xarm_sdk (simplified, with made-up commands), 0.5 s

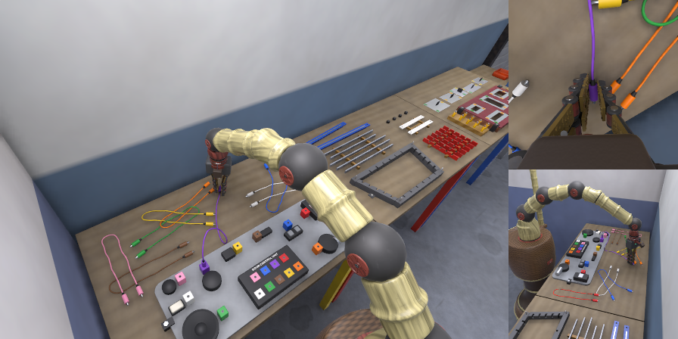R 802 188 851, 7 -3 -100, 42 91 0, 13. Base. Camera 31 411 1755, 64 -31 -70, -38 -92 6
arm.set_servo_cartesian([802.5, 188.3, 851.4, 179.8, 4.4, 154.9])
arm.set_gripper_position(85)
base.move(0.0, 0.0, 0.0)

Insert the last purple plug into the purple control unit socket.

arm.set_servo_cartesian([772.1, 169.5, 967.7, 175.7, 4.4, 130.0])
arm.set_gripper_position(75)
base.move(0.2, 0.0, 0.0)
